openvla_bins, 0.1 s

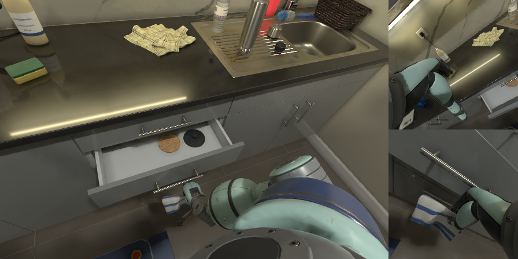R -28 282 816, -12 56 82, -26 -82 52, 3, tips 18 42 122, 20 60 125, 4 59 124, -13 58 122. L -270 -138 251, -11 60 79, 39 76 -53, 96, tips 15 12 123, 21 -106 124, 4 -106 125, -13 -107 122. Camera 1342, 11 -60 -79

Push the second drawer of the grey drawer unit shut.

122 115 137 128 128 128 0 128 128 128 128 128 128 128 128 128 128 128 128 128 128 128 128 128 128 255 128 128 128 128 128 128 128 128 128 128 128 128
